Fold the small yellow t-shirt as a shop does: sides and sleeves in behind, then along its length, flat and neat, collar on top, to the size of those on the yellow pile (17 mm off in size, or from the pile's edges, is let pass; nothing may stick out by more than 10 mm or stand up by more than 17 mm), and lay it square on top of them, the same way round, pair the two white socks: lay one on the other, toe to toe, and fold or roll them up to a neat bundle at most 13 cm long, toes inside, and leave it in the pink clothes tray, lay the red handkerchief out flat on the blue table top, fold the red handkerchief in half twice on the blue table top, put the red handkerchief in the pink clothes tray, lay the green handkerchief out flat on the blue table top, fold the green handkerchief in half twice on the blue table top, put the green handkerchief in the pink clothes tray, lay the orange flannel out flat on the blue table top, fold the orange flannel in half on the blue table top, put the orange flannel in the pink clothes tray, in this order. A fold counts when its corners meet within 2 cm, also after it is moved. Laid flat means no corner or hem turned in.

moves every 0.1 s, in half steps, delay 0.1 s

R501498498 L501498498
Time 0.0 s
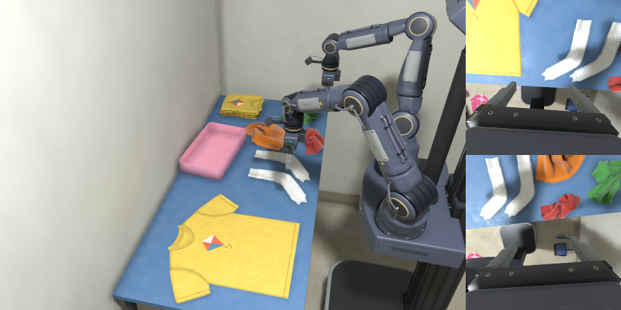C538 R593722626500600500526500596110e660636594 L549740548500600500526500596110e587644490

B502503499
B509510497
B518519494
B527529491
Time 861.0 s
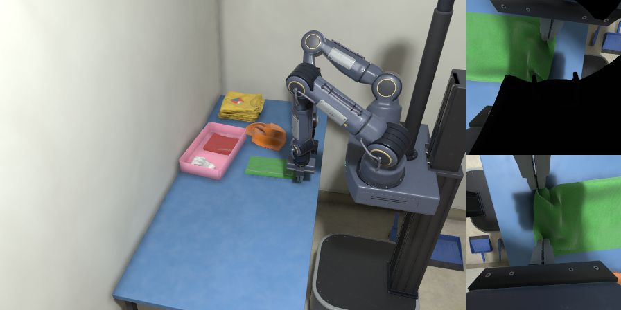C538 R571795606497600498403497523002e581671650 L565793580506597524597500478001e557659548

R498478499494498500500 L500486500488500504500
R496478499494500500500 L498484499486498504500
R498480499494500498500 L497484501487498502500
R497482501496498499500 L497486501489500502500
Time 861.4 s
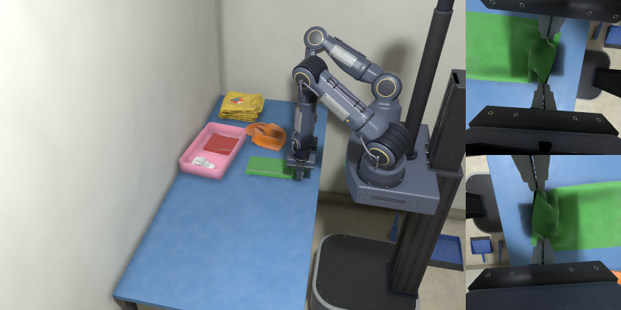C538 R570791606497600493403498522002e584667652 L564790580503599516598500478001e563655554

R498486499496498501500 L500488500491500503500
R499490497 L501492498493500502500
hold
R501498498
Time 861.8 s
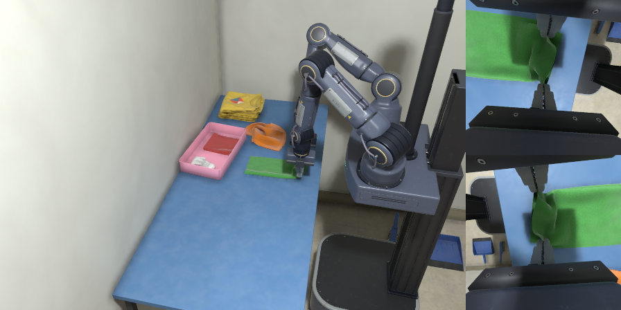C538 R569788606497599490402499522002e586666654 L564788580502600509598500478001e567653556

hold
hold
R497490501501500498500 L497490501
R491480503501500496500 L491480503499500497500
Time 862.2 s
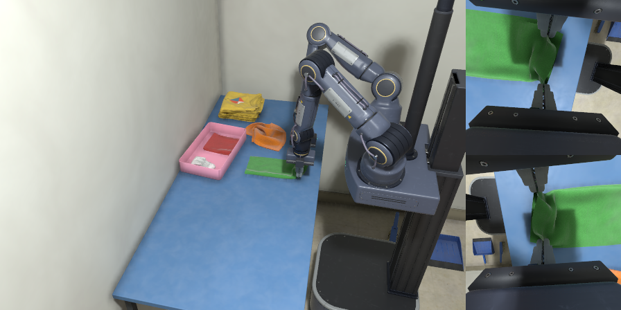C538 R569788606498600491402500522002e587665654 L563787580502600509598500478001e567653556

R482472504502500494500 L482470504497500495500
R475466506501500492500 L472464507496500492500
R465462509501502492500 L465462509496502492500
R461462510501502492500 L460464512496502492500
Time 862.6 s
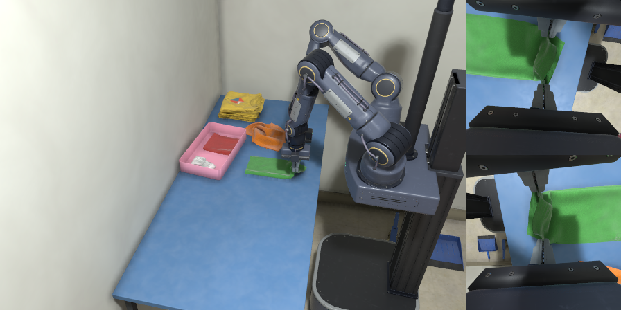C538 R562780608503600491403505522002e590663656 L557780582507600506597494478001e564650548

R456466512498500493500 L456468512498500493500
R453472514498500493500 L453474514498500493500
R451478515498500493500 L451478515498500493500
R449482514498500493500 L448482516498500493500
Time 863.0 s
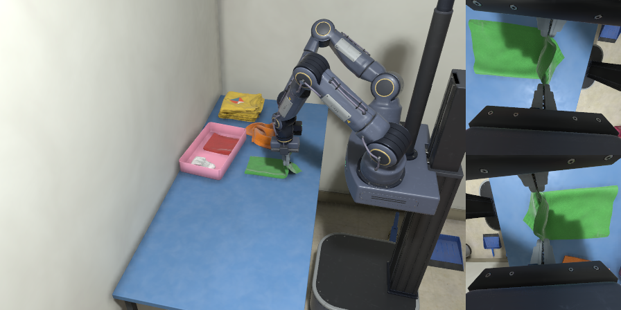C538 R553775611508599490403510522002e590665659 L547775585512599505597490478001e559652542

R449490514498502493500 L449490514498502493500
R449494514500502494500 L446494516500502494500
R447498514500500494500 L446498516500500494500
R446502516498500493500 L446502516498500493500
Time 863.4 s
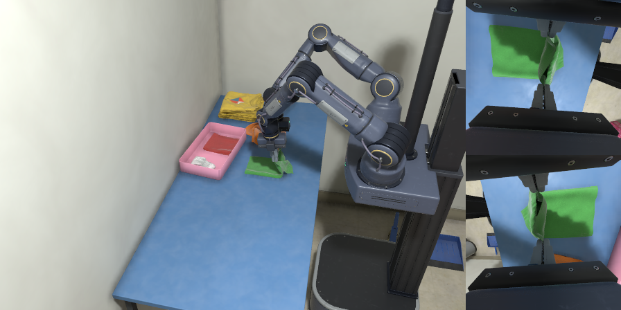C538 R542774615513598489404516523002e587670658 L536773589517598504596485477001e554658541

R448508516498502493500e475548494 L448510516498500493500
R448514516498502493500 L448514516498500493500
R453520516500500494500 L451520513498502493500
R456526512500500494500 L454528512498502493500
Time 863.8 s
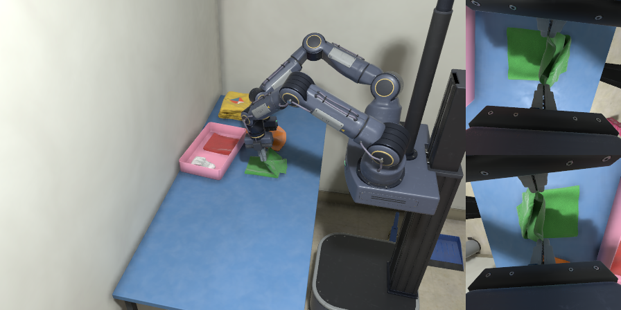C538 R531777618519597487405521523002e581680655 L524776593522597502595479477001e549669543

R461534510498500493500 L460534512499500491500
R465540509498500493500 L465540511500500494500
R474544508499502496500 L474544508499500496500
R482544504501502498500 L482544502
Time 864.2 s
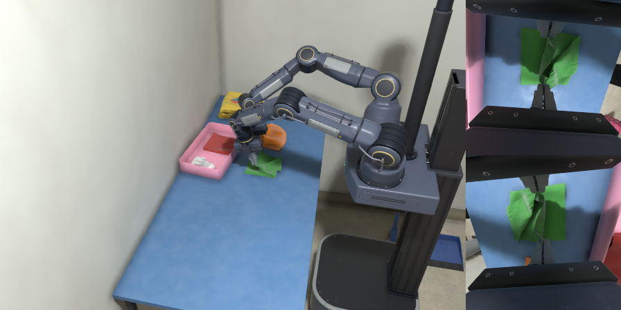C538 R523785621524596486406527523002e575692650 L517785595528596501594473477001e546685547

R491536503501500498500 L491536501501500498500
R496526501 L496526499
R500512500 L500512500500500500500
hold
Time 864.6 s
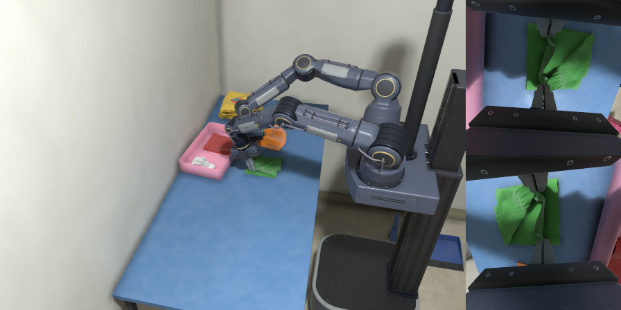C538 R521791621525596486407528523002e574697647 L515791595529596501593472477001e545692548

L503498499
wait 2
R501500498 L501500498
R500502500
R498504499 L501500498503500499500
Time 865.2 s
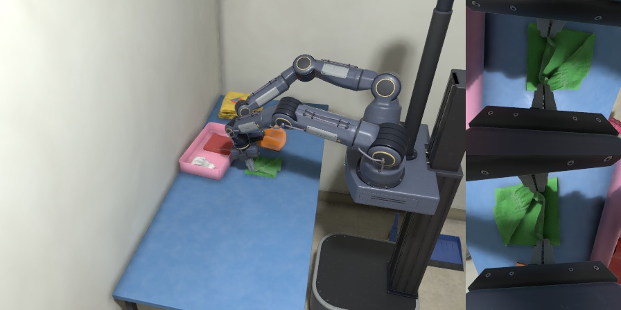C538 R521791621525596486407527523002e574698647 L515791595528596501593473477001e545692548

R498506499 L498500499504498499500
R499506497 L498500499504498499500
R498506499 L499500497
R500504500 L501500498503500499500
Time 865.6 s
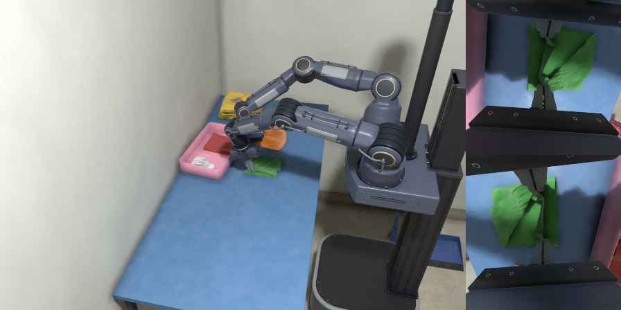C538 R520793621525596486407527523002e573699646 L514791595529596504593473477001e545692547

R501502498 L500500500
R501500498
L503498499
hold
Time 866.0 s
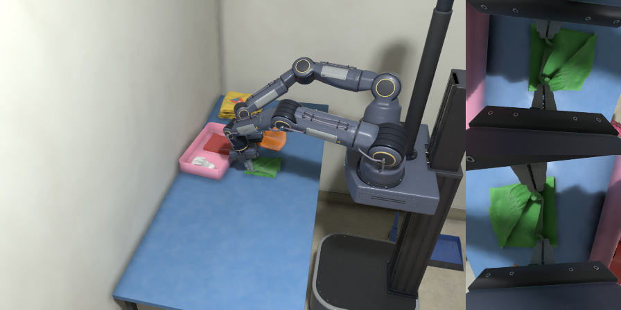C538 R520794621525596486407527523002e573700646 L514792596529596504593472477001e544693547

hold
R500498500500500500507
R497496501500500500519
R493494502
R489492501499500502523
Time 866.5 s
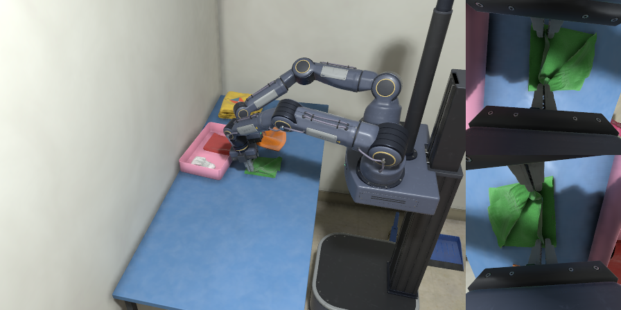C538 R519793622525596486407527523021e573700645 L514792595529596504593472477001e544693547

R489490501
R491486501501500503504
R496484501
R499480502501500503503
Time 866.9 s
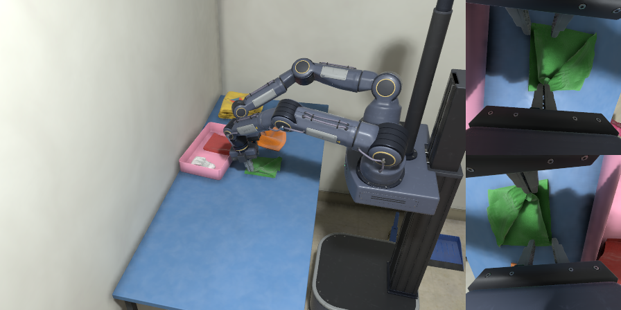C538 R517791622523596486406526523034e572699645 L514792595529596504593472477001e544693547

R501480503501500504500
R502480501502500507500
R503482499502500507500
R504484499502500507500
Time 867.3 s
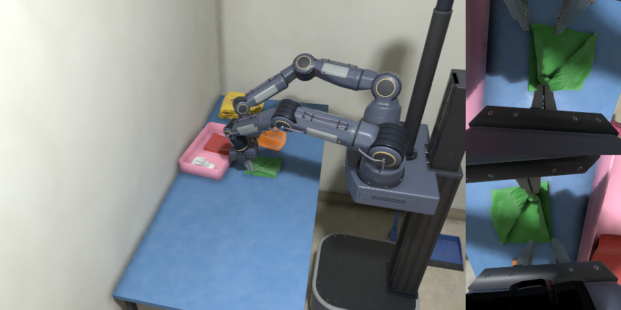C538 R517787622519597487405521524037e574694647 L514792595529596504593472477001e544693547

R506484500502500507500
R508482501502500507503
R511484499502500507500
R511486499
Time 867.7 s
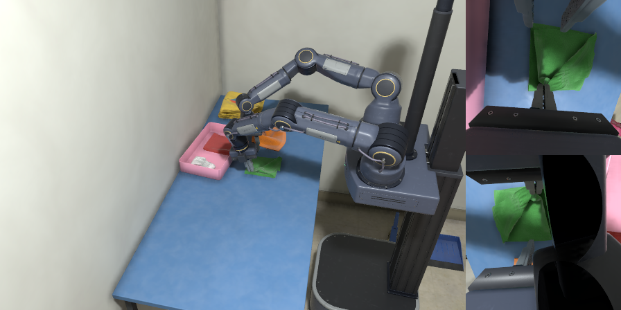C538 R518784623514598489404517524037e576689650 L514792595529596504593472477001e544693547

R509490499501500504500
R507490498e507496511
hold
hold
